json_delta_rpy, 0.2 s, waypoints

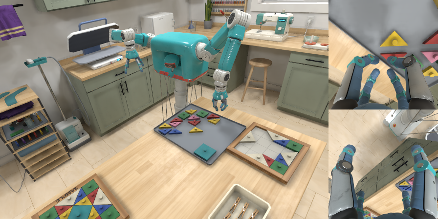R 417 -40 297, 0 0 -100, 0 100 0, 126, tips 0 -73 123, 72 0 123, 0 72 123, -72 0 123. L 234 501 88, 0 0 -100, 100 -8 0, 26, tips 0 19 123, 19 0 123, 0 -20 123, -20 0 123. Base. Camera 1126 976 766, -56 -61 -56, -69 72 -10

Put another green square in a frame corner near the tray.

{"right": {"position": {"x": 0.3, "y": 0.0, "z": 0.0}}, "left": {"position": {"x": 10.7, "y": -51.0, "z": -5.3}, "rotation": {"roll": -0.4, "pitch": -0.2, "yaw": 0.5}, "thumb": {"thumb_x": 0.0, "thumb_y": 0.1, "thumb_z": 0.0}, "index": {"index_x": 0.1, "index_y": 0.0, "index_z": 0.0}, "middle": {"middle_x": 0.0, "middle_y": 0.1, "middle_z": 0.0}, "ring": {"ring_x": -0.2, "ring_y": 0.0, "ring_z": -0.9}}}
